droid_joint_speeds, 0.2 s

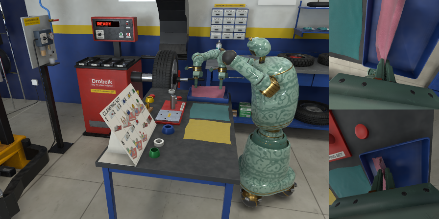R joints 125 14 -100 74 -100 101 -150, 596 -32 96, 1 12 -99, -3 -99 -12, 9. L joints 143 2 -106 103 151 -94 116, 409 -29 96, 1 13 -99, -4 -99 -13, 2. Torso joints 170. Base. Camera 495 1793 723, 17 -89 -41, -98 -19 -1

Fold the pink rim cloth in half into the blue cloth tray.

[-0.19, 0.38, 0.08, 0.34, 0.00, -0.27, 0.09, 0.96, -0.07, -0.44, -0.12, -0.34, 0.07, -0.09, 0.06, 0.96, 0.000, 0.000, 0.000, 0.00]
